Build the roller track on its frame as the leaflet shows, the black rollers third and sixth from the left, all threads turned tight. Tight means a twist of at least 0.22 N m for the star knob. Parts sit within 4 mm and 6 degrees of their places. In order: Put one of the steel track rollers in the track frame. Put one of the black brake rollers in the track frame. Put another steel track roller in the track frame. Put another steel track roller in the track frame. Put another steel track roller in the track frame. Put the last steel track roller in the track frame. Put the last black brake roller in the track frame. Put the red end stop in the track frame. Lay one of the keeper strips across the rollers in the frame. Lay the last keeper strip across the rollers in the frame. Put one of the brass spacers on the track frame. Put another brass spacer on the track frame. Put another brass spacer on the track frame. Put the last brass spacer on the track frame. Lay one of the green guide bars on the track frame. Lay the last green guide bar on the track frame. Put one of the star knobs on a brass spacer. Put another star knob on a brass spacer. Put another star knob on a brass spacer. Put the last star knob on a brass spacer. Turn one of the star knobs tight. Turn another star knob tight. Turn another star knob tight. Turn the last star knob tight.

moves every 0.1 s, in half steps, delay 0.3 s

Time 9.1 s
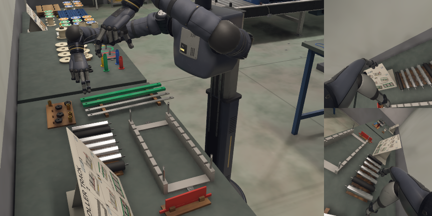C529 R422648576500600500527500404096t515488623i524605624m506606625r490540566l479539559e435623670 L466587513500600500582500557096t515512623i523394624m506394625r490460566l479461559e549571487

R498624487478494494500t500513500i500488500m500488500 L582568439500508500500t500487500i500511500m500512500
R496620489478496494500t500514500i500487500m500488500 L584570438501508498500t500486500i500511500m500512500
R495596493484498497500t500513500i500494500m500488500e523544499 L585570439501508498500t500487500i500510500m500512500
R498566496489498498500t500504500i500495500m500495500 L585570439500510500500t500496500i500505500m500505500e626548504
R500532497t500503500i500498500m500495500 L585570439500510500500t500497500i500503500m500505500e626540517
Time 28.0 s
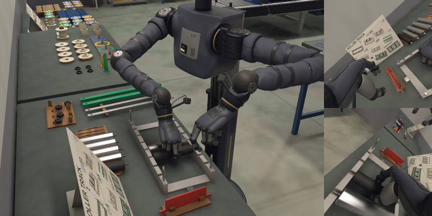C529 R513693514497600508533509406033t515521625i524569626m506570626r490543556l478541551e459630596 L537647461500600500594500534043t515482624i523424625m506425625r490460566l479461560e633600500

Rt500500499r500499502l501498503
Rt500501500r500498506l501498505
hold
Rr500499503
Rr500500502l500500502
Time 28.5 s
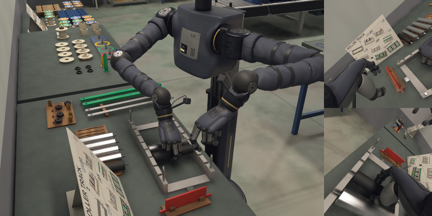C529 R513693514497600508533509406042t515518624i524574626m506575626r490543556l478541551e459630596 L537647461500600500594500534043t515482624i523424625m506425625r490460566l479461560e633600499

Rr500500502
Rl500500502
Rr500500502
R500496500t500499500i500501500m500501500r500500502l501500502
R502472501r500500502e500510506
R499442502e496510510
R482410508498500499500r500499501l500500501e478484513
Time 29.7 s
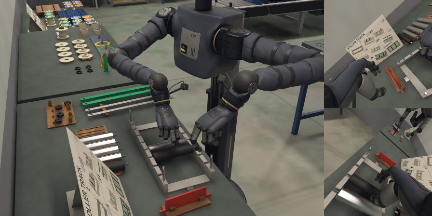C529 R510676515498600506533507406043t515518625i524575626m506576626r490540566l479539560e454627599 L537647461500600500594500534043t515482624i523424625m506425625r490460566l479461560e633601500

R369500555486500495500
R369502555486500495500
R369502555486500495500
R368502554487500497500
R369506553487500497500
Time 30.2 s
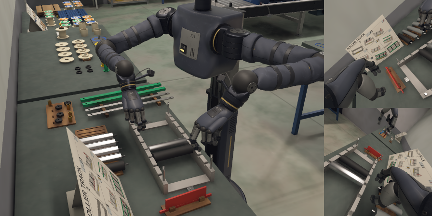C529 R477669528502600494533494406043t515518625i524575626m506576626r490540566l478539560e437626627 L537647461500600500594500534043t515482624i523424625m506425625r490460566l479461560e633601500

R373518551487500494500
R394552542488498495500
R421582532491498498500
R457584518
R483566507
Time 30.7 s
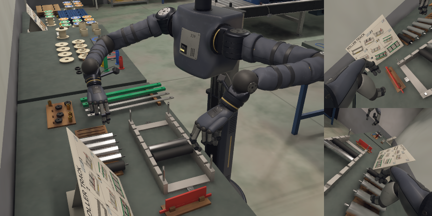C529 R441670542507598481532480407043t515518625i524575626m506576626r490540566l478539560e435629651 L537647461500600500594500534043t515482624i523424625m506425625r490460566l479461560e633601500

R497536500
R500512500
hold
hold
Re497492500
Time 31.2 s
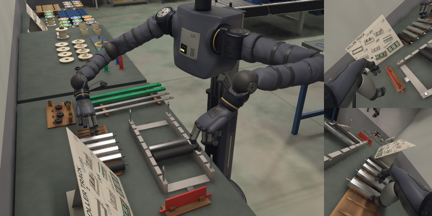C529 R430688547509597477532476409043t515518625i524575626m506576626r490540566l478539560e439639653 L537647461500600500594500534043t515482624i523424625m506425625r490460566l479461560e633601500

Re490478502
Re483464501
R500498500e482458500
Re484458500
Re486460495
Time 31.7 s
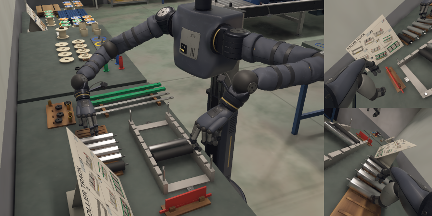C529 R430688546508597477532476408043t515518625i524575626m506576626r490540566l478539560e438636653 L537647461500600500594500534043t515482624i523424625m506425625r490460566l479461560e633600500

Re487460494
Re487458491
hold
R500500500
hold
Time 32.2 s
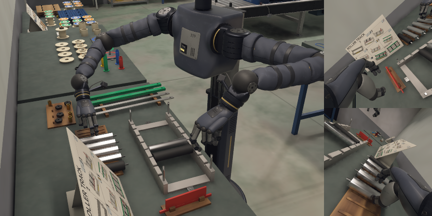C529 R430688546508597477532476408043t515518625i524575626m506576626r490540566l478539560e433625652 L537647461500600500594500534043t515482624i523424625m506425625r490460566l479461560e633600500

hold
R499520502
R497540500
R500546500e508526491
R500540500e506520490
R500524500
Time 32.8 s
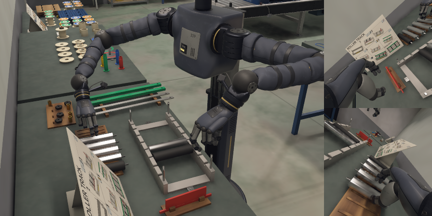C529 R430689547508597477532476408043t515518625i524575626m506576626r490540566l478539560e433623651 L537647461500600500594500534043t515482624i523424625m506425625r490460566l479461560e633600500

R500508500
hold
hold
hold
Rm500501500
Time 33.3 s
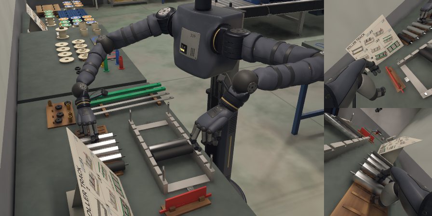C529 R430698547508597477532476408043t515518625i524575626m506575626r490540566l478539560e434628649 L537647461500600500594500534043t515482624i523424625m506425625r490460566l479461560e633600500

hold
Rt500501500i500498500m500499500
Rt500506500i500494500m500495500
Ri500494500m500495500
Rt500505500i500494500m500495500
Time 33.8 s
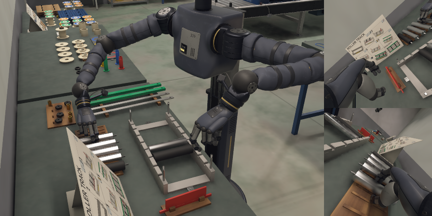C529 R430698547508597477532476408042t515518625i524575626m506575625r490540566l478539560e434628650 L537647461500600500594500534043t515482624i523424625m506425625r490460566l479461560e633600499

Rt500500499i500498500m500495500
Rt500504499i500497499m500498499
Rt501510498i499495499m500498499r500500498l501500498
Rt501513498i499495499m500497499r500500497
Ri499495499m500497499l501500497
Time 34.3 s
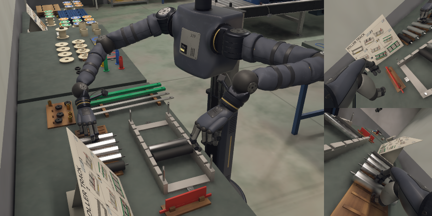C529 R430698546508597477532476408034t515521625i524570626m506570626r490540566l478539560e434628649 L537647461500600500594500534043t515482624i523424625m506425625r490460566l479461560e633600500

R500482500i499494499m500496499r500500497l501500497
R500456500t501510498m500495498r500500497
R504416498l500500498
R512384495r500500497l500500498e479424511
R537380479503500503500e481410497
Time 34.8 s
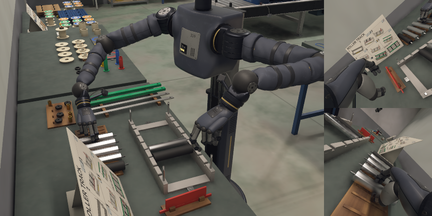C529 R430697547508597478532476408032t515523624i524570626m507570625r490540563l479539557e434628650 L537647461500600500594500534043t515482624i523424625m506425625r490460566l479461560e633600500

R570400463507500504500r500501497l500501498e487406470
R601436445511498502500e496414435
R615468436513500503500e507420410 Le500492500
R622490431513500503500r500501498l500501498e520422390
R623498432513500503500e536424377
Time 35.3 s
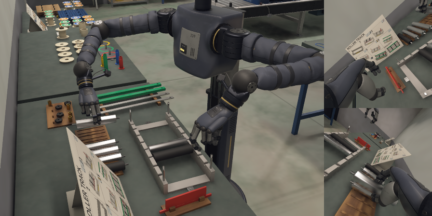C529 R438671542507598480533479408032t515523624i523569626m507570625r490540559l479540554e430608649 L537647461500600500594500534043t515482624i523424625m506425625r490460566l479461560e633601499

R623496432513500503500e550434376
R625496434512500505500t500511498m499496499r500502499l500501499e556464384
R625496434512500505500e564480391
R624496431512502505500e569502393
R624498431512502505500e567536405
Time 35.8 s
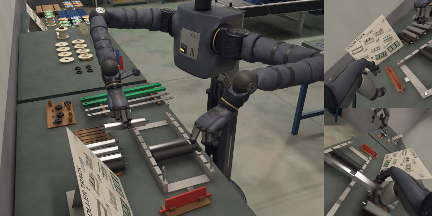C529 R470667525503600492534492406032t515523624i523569626m507570625r490541556l478541551e437588620 L537647461500600500594500534043t515482624i523424625m506425625r490460566l479461560e633600499

R623500432513500503500e569570412
R605516443510500504500e565586429
R581544456506500502500e559596451
R548562476504500501500e545596470 Le501498498
R518562492e524588494
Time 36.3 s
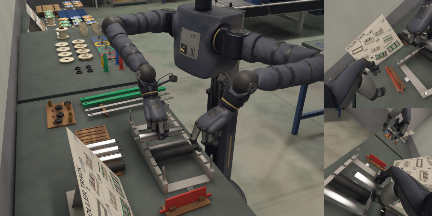C529 R504667507498600505534505406032t514523624i523570626m506570625r490543555l478542550e455594592 L537647461500600500594500534043t515482624i523424625m506425625r490460566l479461560e633600499

R500546500e508564507
R496518502497500500500
hold
hold
R503502500
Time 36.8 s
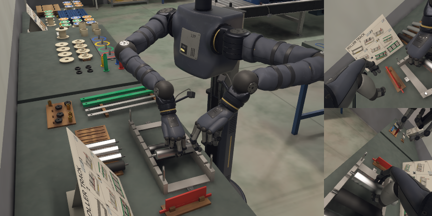C529 R516681500497600509534509406032t514523624i523570626m506570625r490543556l478542550e466617585 L537647461500600500594500534043t515482624i523424625m506425625r490460566l479461560e633600500

R507514504e504520501
R515526508500502500500e509540505
R510534506e512550508
R506538502e515548508
R502538501e515548510
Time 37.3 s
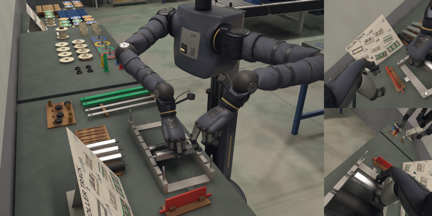C529 R517683501497600508534509406032t514523624i523570626m506570625r490543556l478542550e467621586 L537647461500600500594500534043t515482624i523424625m506425625r490460566l479461560e633600500

R502530501e515544510
R499516502499500502500e508526507
R499504502
hold
hold
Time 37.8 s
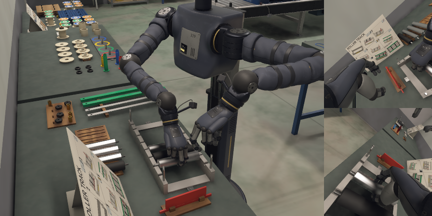C529 R518692501497600508533509406032t514523624i523570626m506570625r490543556l478542550e470632588 L537647461500600500594500534043t515482624i523424625m506425625r490460566l479461560e633600500

R500500500t501508499i500495499m500497499
Rt500503500i500498500m500499500
Rt500499500i500501500m500501500
Rt500498500i500502500m500502500
Rt500497500i500504500m500504500
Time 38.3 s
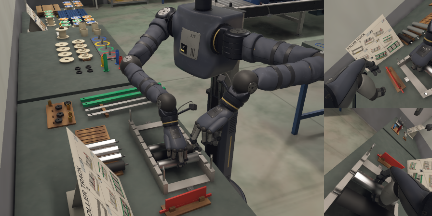C529 R518693501496600508533508406032t514523625i524570626m506570625r490543556l478542550e470633589 L537647461500600500594500534043t515482624i523424625m506425625r490460566l479461560e633600500

Rt500496500i500504500m500504500
Rt500498500i500505500r500499502l500499501
Rt501499500i500502500l501497503
Rr500498506l501498505
Rr500499504l501499503
Rl500500502
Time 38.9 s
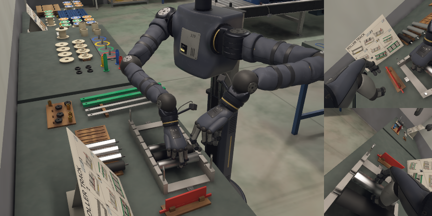C529 R518693501497600508533508406042t514518625i524576626m506575626r490542556l478541551e470633588 L537647461500600500594500534043t515482624i523424625m506425625r490460566l479461560e633600500

Rr500500502l500500502
hold
Rr500500502
Rr500500502l500500502
R499496502 L497500503500502500500
R499472502 L481504515500510500500
R499444502r500499501 L460508531500518500500
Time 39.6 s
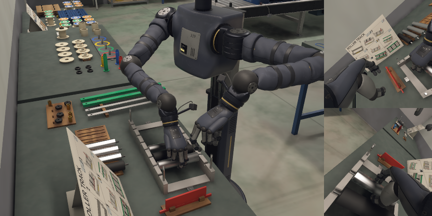C529 R518693501496600508533508406042t515518625i524576626m506575626r490541563l478539557e470633588 L537647461500600500594500534043t515482624i523424625m506425625r490460566l479461560e633600500

R491410513500502500500l501500501 L431514549500530497500
R478390528500506500500r500499501e453444512 L408518566500540497500
R456402557500512500500r500500501 L394520575500544497500
R436428585500516497500l500500501 L392520578500546497500
R423458603500520497500i500499500 L393520579500548497500
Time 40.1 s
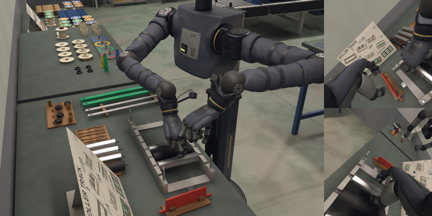C529 R517678503496600507532508406042t515518625i524576626m506575626r491540565l479539559e467628589 L526649469501600500599499517043t515482624i523424625m506425625r490460566l479461560e628600495

R418476612500522500500 L395522581498548499500e385506455
R420486613500522500500 L395522578500546500500e379506466
R418486612500522500500 L395520578500546500500e371506475
R418488612500522500500 L396522579498546499500
R417488613500522500500e456488632 L395520578498546499500
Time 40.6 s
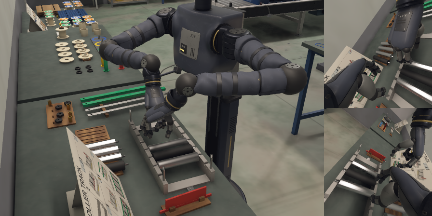C529 R498664528498600506515506401042t515518625i524575626m506575626r491540566l479539560e446621607 L497655490504600498596496473043t515482624i523424625m506425625r490460566l479461560e600602480

R417486613501522498500e468482637 L393520579498548499500
R417486613501522498500e481480643 L395522578498548499500
R420488613500522500500e496478648 L395522578498546499500
R420486613500522500500 L396522579497546500500
R420486613500522500500 L397528578497546500500
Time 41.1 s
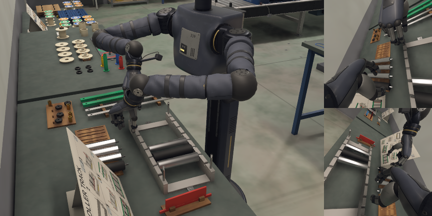C529 R476660557500600505495505400041t515518625i524575626m506575626r491540566l479539560e432619642 L468661511505600496575494434043t515482624i523424625m506425625r490460566l479461560e563605478

R421486612500522500500 L404544573497544500500
R421486612500522500500 L423570558499534502500
R419486610500522500500 L446592540499524502500e430542577
R422486607499522502500 L473586519499512502500
R422484607499522502500 L490562505499504502500
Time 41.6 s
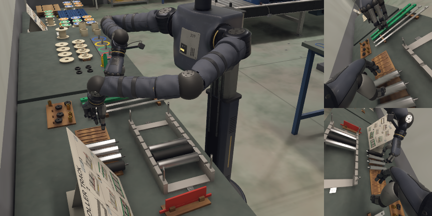C529 R454656588500600503474503403041t515518625i524575626m506575626r491540566l479539560e437612683 L440671531504600493541492409043t515482624i523424625m506425625r490460566l479461560e525613495

R421484609500522500500 L500532497
R421486609500522500500 L501510498
R419486610499522502500
R419486610499522502500
R422486607500522500500e555484532
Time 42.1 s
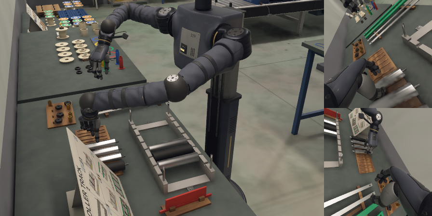C529 R432652617501600502455502411041t515518625i524575626m506575626r491540566l479539560e458602714 L435687535503600492533491406043t515482624i523424625m506425625r490460566l479461560e515622508

R426486600500520500500e541496523
R440488581499516502500
R460494555499512502500
R482498527
hold
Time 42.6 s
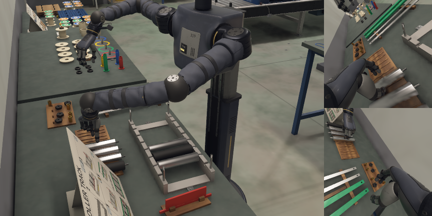C529 R411648646500600500438500421041t515518625i524575626m506575626r491540566l479539560e475596726 L435687535503600492533491406043t515482624i523424625m506425625r490460566l479461560e515622508

R500498500
hold
R500500500 L500502500
L496520499500502500500
L491542498
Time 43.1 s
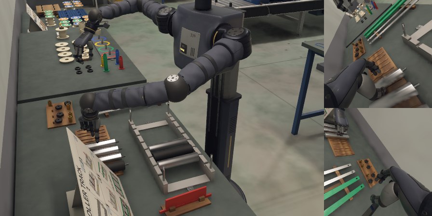C529 R407647651500600500435500424041t515518625i524575626m506575626r491540566l479539560e478595727 L435687535503600492533491406043t515482624i523424625m506425625r490460566l479461560e515622508

L494550498
L497544497
L500528500
hold
hold
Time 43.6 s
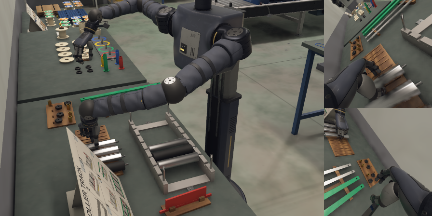C529 R407648651500600500435500424041t515518625i524575626m506575626r491540566l479539560e477595727 L434696534503600492532491406043t515482624i523424625m506425625r490460566l479461560e513625512

hold
hold
hold
L501500498
hold
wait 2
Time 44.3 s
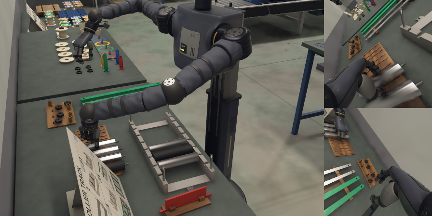C529 R407648651500600500435500424041t515518625i524575626m506575626r491540566l479539560e477595727 L434698535503600492532491406043t515482624i523424625m506425625r490460566l479461560e512627514

Lt500495500i500504500m500504500
hold
Li500504500m500504500
Lt500501500i500504500m500504500
Li500504500m500504500
Li500504500m500504500
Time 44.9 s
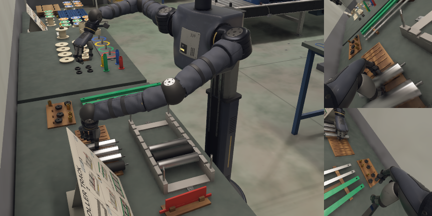C529 R407648651500600500435500424041t515518625i524575626m506575626r491540566l479539560e477595727 L434698534503600492532491406037t515479624i523427625m506427625r490460566l479461560e513627514

Lt500499500i501500500m501500500
L500500497t500494500i500501500m500501500r500500499l500500499
Lt501489499i500503499m500503499r500500497l501500497
Li499504499
L500484500t500491498i499507499m500507498r500500497
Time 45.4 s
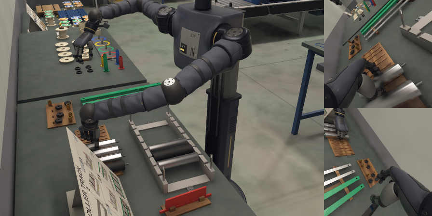C529 R407648651500600500435500424041t515518625i524575626m506575626r491540566l479539560e477595727 L434698534503600492532491406035t515480624i524431625m506431625r490460566l479461560e513627514

L500458500r500500497l501500498
L504420498t500491498l500500498e508458464
L512386495503500500500t501490498m500505498r500500497l500500498e519440451
L536380481504500501500i500505499r500500497l500500498e540442434
L567398463509500502500e572458417
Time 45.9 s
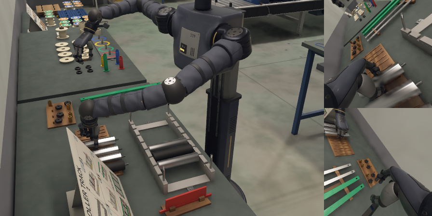C529 R407648651500600500435500424041t515518625i524575626m506575626r491540566l479539560e477596727 L434689534503600492532491406032t515479624i523432625m506432625r490460561l479460555e514623510

L597432444513500503500r500499497l500499498e603480410
L617466433516500503500e622500415
L626490429516500503500e634512429
L626500429516498503500r500499499l500499499e637512444
L624500431517498505500e635508458
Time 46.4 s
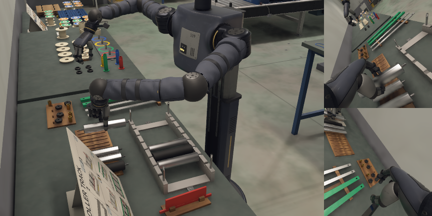C529 R407648651500600500435500424041t515518625i524575626m506575626r491540566l479539560e477596727 L450667525500600498532498405032t515479624i524432626m507432625r490460558l479460553e529614493

L626500432517500505500e631506471
L627500431516500503500r499499499l500499499e626500483
L627502428516500503500e620494493
L626502429516500503500e612490502
L624502431516500503500e606486510
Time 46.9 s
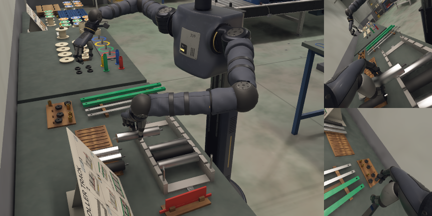C529 R407648651500600500435500424041t515518625i524575626m506575626r491540566l479539560e477596727 L487667505495599514533515407032t515479624i524432626m507432625r490458557l478458551e572616478

L611518437514500505500e580490512
L587546452510500504500
L555564468507500501500
L523566486
L504548498
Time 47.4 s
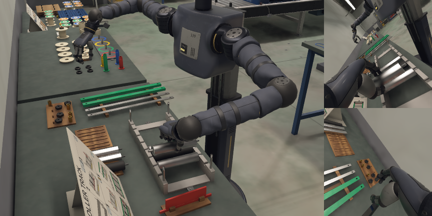C529 R407647651500600500435500424041t515518625i524575626m506575626r491540566l479539560e477596727 L515669490490596525533527409032t515479624i524432626m507432625r490458556l478458551e595613480

L500522500
hold
hold
hold
hold
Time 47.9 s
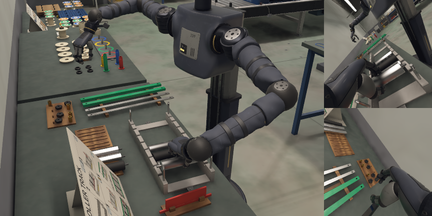C529 R407648651500600500435500424041t515518625i524575626m506575626r491540566l479539560e477596727 L520682487490596528532530410032t515479624i524432626m507432625r490458556l478458551e596616481

L505514507
L509528514
L508536509
L503536503
L500536500
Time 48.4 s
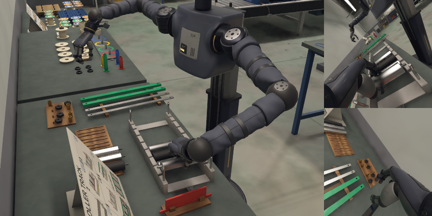C529 R407648651500600500435500424041t515518625i524575626m506575626r491540566l479539560e477596727 L521684488490596528532529410032t515479624i524432626m507432625r490458556l478458551e596617481

L500530500
L500518500
hold
Lt502489498m499504499r500499500
hold
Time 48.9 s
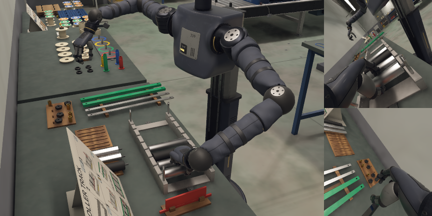C529 R407648651500600500435500424041t515518625i524575626m506575626r491540566l479539560e477596727 L522693489490596528532530410032t515479624i524432626m507432625r490458556l478458551e595621481

Lt502492499i499503499m500503500
Lt500497500i500501500m500501500
Lt500501500i500499500m501499500r500501500
Lt500502500i500498500m500498499
Lt500503500i500497500m500497500
Lt500503500i500497500m500497500
hold
Lt500499500i500496500m500497500r500500503l500502503
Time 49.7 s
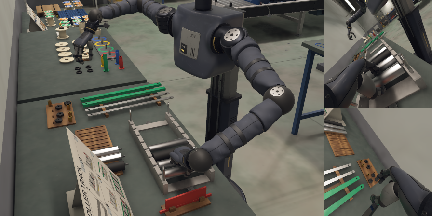C529 R407648651500600500435500424041t515518625i524575626m506575626r491540566l479539560e477596727 L522693489490596528532529410035t515481624i524431626m507431625r490458556l478458551e595621481

Li500497500r500501503l500501503
Lr500501507l501502505
Lm500499500l501501502
Ll501502504
Lr500500502
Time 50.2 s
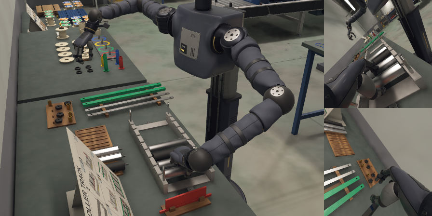C529 R407648651500600500435500424041t515518625i524575626m506575626r491540566l479539560e477596727 L522693489490596528532529410041t515482624i524425626m506426625r490459559l478459553e595621481

L500496500t500501500i500499500m500499500r500500502
L500478500r500500502l500500502
L499452502e511474496
L489418506498502499500
L474400512497500497500
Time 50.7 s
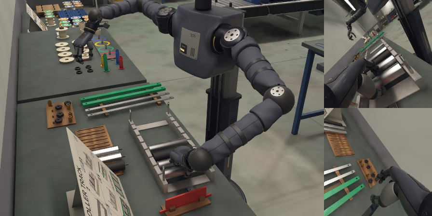C529 R407648651500600500435500424041t515518625i524575626m506575626r491540566l479539560e477596727 L522692489490596528532529410042t515482624i524425626m506425625r490460565l479461558e595621481

L444412525494500498500
L413438536490500496500
L392468544488500495500
L383488546486500495500e400508490
L380498549486500495500e392504496
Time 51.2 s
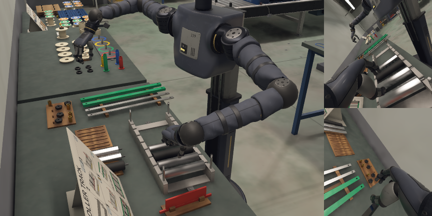C529 R407647651500600500435500424041t515518625i524575626m506575626r491540566l479539560e477596727 L513671493492597524532525409043t515482624i524424626m507424625r490460566l478461559e595614480

L381498550486500495500e384506505
L383500552486500495500e382502514
L381500550484500497500e378498524
L380500549484500497500e376494535
L381502550484500497500e377492546
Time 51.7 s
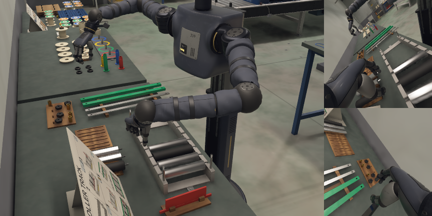C529 R407648651500600500435500424041t515518625i524575626m506575626r491540566l479539560e477596727 L481669505497599511533511406043t515482624i524424626m507424625r490460566l478461559e568616479

L386510549484500497500e381490558
L391526546484500497500
L413556536489500498500
L441582525493500499500
L470580511494500500500
